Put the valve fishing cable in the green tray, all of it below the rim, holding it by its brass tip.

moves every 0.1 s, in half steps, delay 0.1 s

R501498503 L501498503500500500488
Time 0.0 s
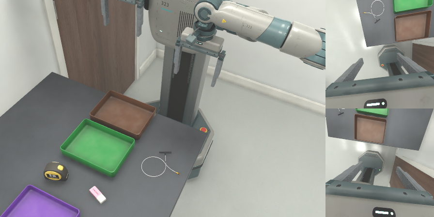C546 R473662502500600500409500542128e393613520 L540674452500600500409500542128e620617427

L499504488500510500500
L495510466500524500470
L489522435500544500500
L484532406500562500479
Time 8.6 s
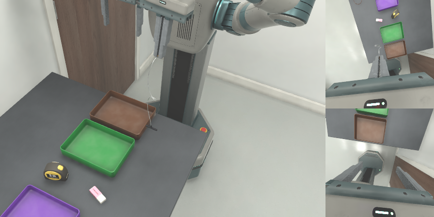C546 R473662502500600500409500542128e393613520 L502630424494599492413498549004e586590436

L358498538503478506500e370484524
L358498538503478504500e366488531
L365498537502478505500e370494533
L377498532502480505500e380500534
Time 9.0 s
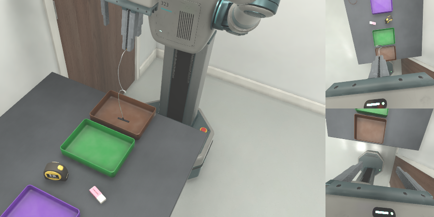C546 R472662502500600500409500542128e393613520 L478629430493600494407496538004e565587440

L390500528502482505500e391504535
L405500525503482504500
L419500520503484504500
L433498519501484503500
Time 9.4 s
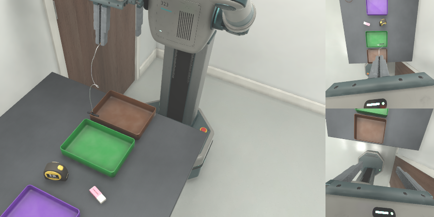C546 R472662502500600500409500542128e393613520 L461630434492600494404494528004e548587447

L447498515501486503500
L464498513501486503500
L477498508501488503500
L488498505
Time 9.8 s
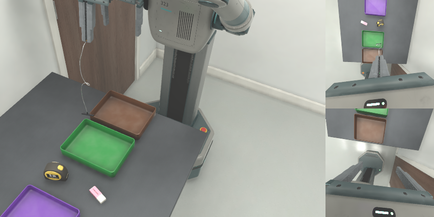C546 R472662502500600500409500542128e393613520 L454630436491599494402493520004e540588450

hold
hold
hold
hold
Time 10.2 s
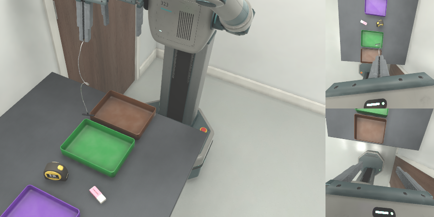C546 R472662502500600500409500542128e393613520 L453630436491599494402492518004e539588451

hold
hold
L508498502
hold
hold
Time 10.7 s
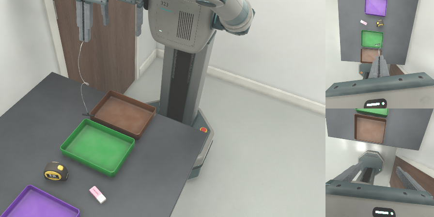C546 R472662502500600500409500542128e393613520 L453630436491599494402492518004e540588450

hold
hold
L507508504498512499500
L512520507496526498500
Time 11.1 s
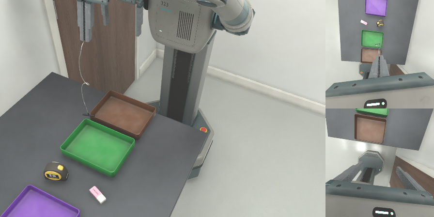C546 R472662502500600500409500542128e393613520 L453630436491599494402492520004e540588450

L516542508496536498500e519516474
L516566508496540498500e523526465
L516594508496540498500e526538455
L513616509497538496500e523552449
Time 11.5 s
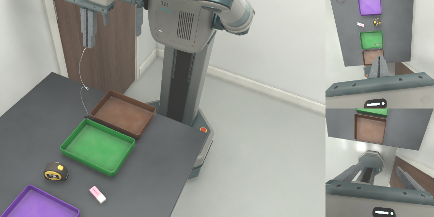C546 R472662502500600500409500542128e393613520 L455639437491599494408494540004e544592445

L510622507500524496500e508556455
L508616506506506492500e494556465
L504612505510486489500
L505612503512472486500
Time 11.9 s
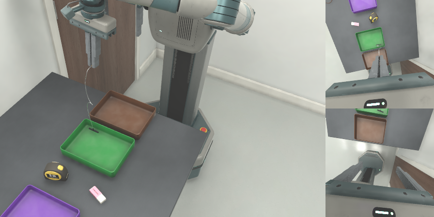C546 R472662502500600500409500542128e393613520 L456659438495600496411497546004e545600439

L509616496508464489500
L513616489506460494500e493552476
L523614478501460498500
L532610469500460500500
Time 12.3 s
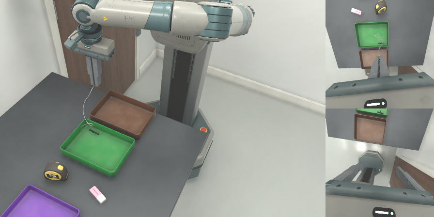C546 R472662502500600500409500542128e393613520 L457678436500600500404500527004e543608435

L539604460500462500500
L544598451502464501500
L549594447502466501500e537546465
L551592441500466500500
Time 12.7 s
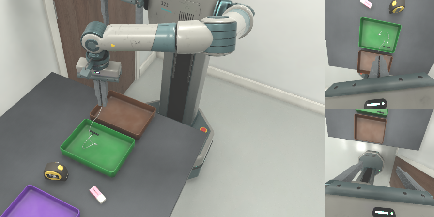C546 R472662502500600500409500542128e393613520 L464695429500600500400500506004e548616429

L550594445500466500500
L545598449499466502500
L540604458499464502500
L534606466497462501500e513554480
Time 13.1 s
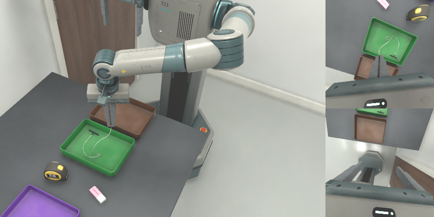C546 R472662502500600500409500542128e393613520 L471711420500600500401500486004e554624424

L524600476498464499500e500550487
L514588487498468499500e493544492
L507568495500474500500
L503550499499482502500
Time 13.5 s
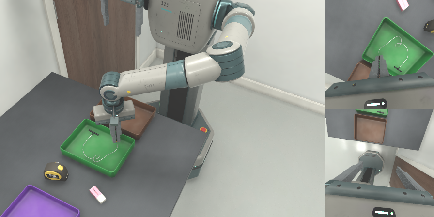C546 R472662502500600500409500542128e393613520 L473727417500600500405500468004e554631422

L503528499
hold
L502504501500498500500
hold
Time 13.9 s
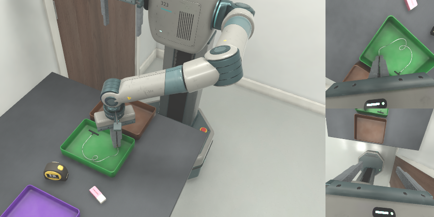C546 R472662502500600500409500542128e393613520 L473731416500600500407500464004e554633422

hold
hold
hold
hold
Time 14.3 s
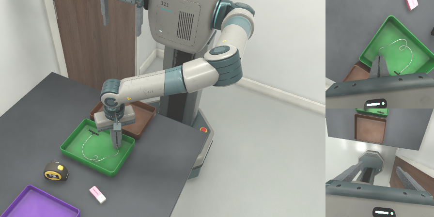C546 R472662502500600500409500542128e393613520 L473731416500600500407500463004e553633422

hold
hold
L500496500500500500514
hold
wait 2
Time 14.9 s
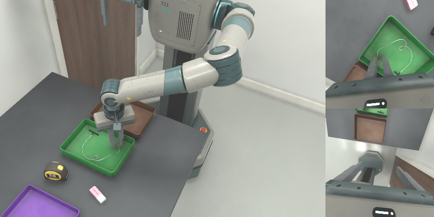C546 R472662502500600500409500542128e393613520 L473731416500600500407500463018e553633422

L503488504
L503472504
L503442504
L506410506e511450508
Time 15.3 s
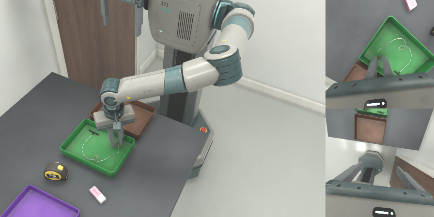C546 R472662502500600500409500542128e393613520 L473728416500600500407500463018e554631422

L514388512e522436509
L528382524e535426512
L546394542
L564414559
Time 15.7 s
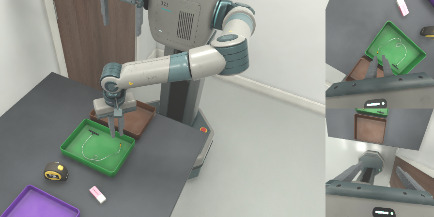C546 R472662502500600500409500542128e393613520 L476711419500600499407500463018e559619424

L572438565
L570458564
L553476550
L533490531
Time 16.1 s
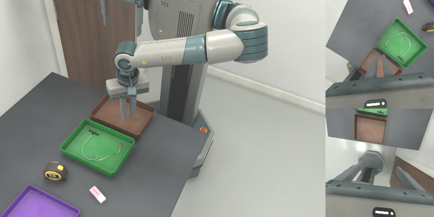C546 R473662502500600500409500542128e393613520 L486701428500600499407499463018e570612424

hold
hold
hold
hold
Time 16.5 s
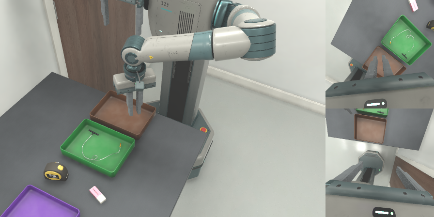C546 R472662502500600500409500542128e393613520 L489701431500600500407500463018e571611424

hold
hold
hold
hold
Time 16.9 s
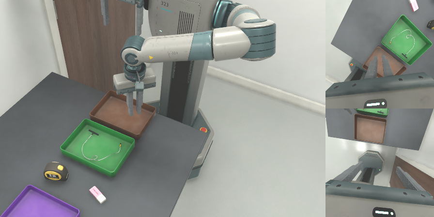C546 R472662502500600500409500542128e393613520 L489701431500600500407500463018e571611424

hold
hold
hold
hold
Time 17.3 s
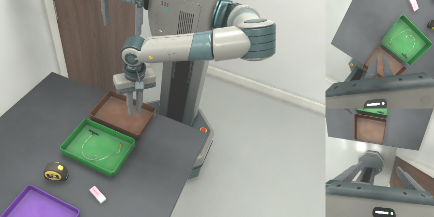C546 R472662502500600500409500542128e393613520 L489701431500600500407500463018e571611424

hold
hold
hold
hold
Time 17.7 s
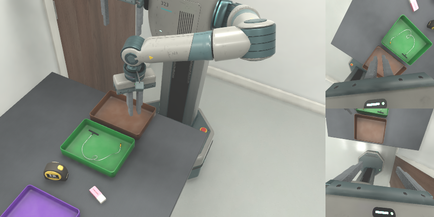C546 R472662502500600500409500542128e393613520 L489701431500600500407500463018e571611424

hold
hold
hold
hold
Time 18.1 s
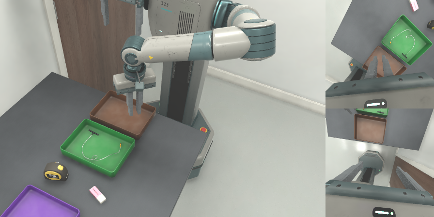C546 R472662502500600500409500542128e393613520 L489701431500600500407500463018e571611424

hold
hold
hold
hold
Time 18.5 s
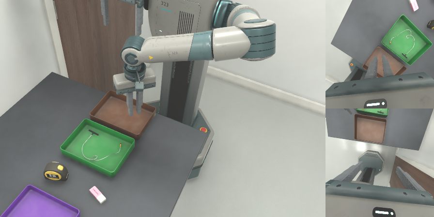C546 R472662502500600500409500542128e393613520 L489701431500600500407500463018e571611424

hold
hold
hold
hold
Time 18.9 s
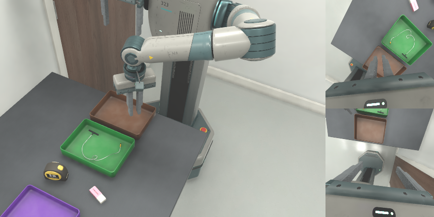C546 R472662502500600500409500542128e393613520 L489701431500600500407500463018e571611424

done
